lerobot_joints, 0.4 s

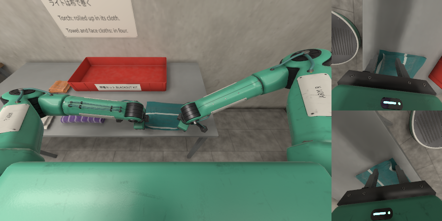R joints 93 29 -124 127 -125 67 -133, 438 -105 39, 25 0 -97, -85 47 -22, 51. L joints 73 41 -102 128 49 -81 3, 447 134 39, 27 1 -96, 96 0 27, 51. Torso joints 648. Base. Head 0 55. Camera 128 0 628, 57 0 -82, 0 -100 0
{"right_j1.pos": 92.9, "right_j2.pos": 29.1, "right_j3.pos": -123.6, "right_j4.pos": 126.9, "right_j5.pos": -124.6, "right_j6.pos": 66.8, "right_j7.pos": -133.3, "right_grip.pos": 46, "left_j1.pos": 73.1, "left_j2.pos": 40.7, "left_j3.pos": -102.0, "left_j4.pos": 127.6, "left_j5.pos": 49.3, "left_j6.pos": -81.0, "left_j7.pos": 3.0, "left_grip.pos": 47, "t1.pos": 647.7, "forward.pos": 0.0, "left.pos": 0.0, "turn_left.pos": 0.0, "pan.pos": 0.0, "tilt.pos": 55.0}

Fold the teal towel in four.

{"right_j1.pos": 96.1, "right_j2.pos": 27.8, "right_j3.pos": -117.4, "right_j4.pos": 121.1, "right_j5.pos": -108.8, "right_j6.pos": 67.5, "right_j7.pos": -133.7, "right_grip.pos": 37, "left_j1.pos": 74.6, "left_j2.pos": 41.3, "left_j3.pos": -97.5, "left_j4.pos": 128.2, "left_j5.pos": 56.7, "left_j6.pos": -84.1, "left_j7.pos": 15.1, "left_grip.pos": 39, "t1.pos": 647.3, "forward.pos": 0.0, "left.pos": -0.1, "turn_left.pos": 0.0, "pan.pos": 0.0, "tilt.pos": 55.0}
